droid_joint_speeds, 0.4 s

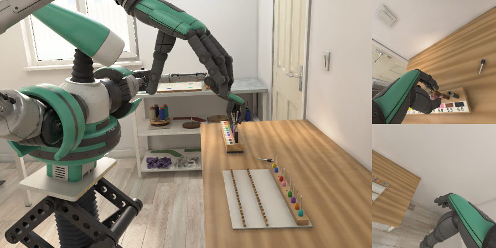R joints 8 121 31 90 114 -79 16, 481 -387 435, 0 0 -100, 100 0 0, 96, tips 15 -12 123, 21 106 124, 4 106 125, -13 107 122, -28 104 102. L joints 112 96 -99 113 62 -72 52, 468 493 129, -4 1 -100, -85 -53 3, 20, tips 15 -29 125, 24 -64 126, 6 -64 125, -10 -40 66, -21 -39 59. Torso joints 200. Base. Camera 603 -880 522, -24 93 -28, 97 24 -5

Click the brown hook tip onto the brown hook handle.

[0.00, 0.00, 0.00, 0.00, 0.00, 0.00, 0.00, 0.00, 0.000, 0.000, 0.000, 0.000, 0.000, 0.000, 0.000, 0.000, 0.000, 0.000, 0.000, 0.000, 0.000, 0.000, 0.000, 0.00, -0.02, 0.00, -0.01, 0.02, -0.02, 0.00, 0.79, 0.000, 0.000, 0.000, 0.000, 0.000, 0.000, 0.000, 0.000, 0.000, 0.000, 0.000, 0.000, 0.000, 0.000, 0.000, 0.000, 0.000, 0.000, 0.000]
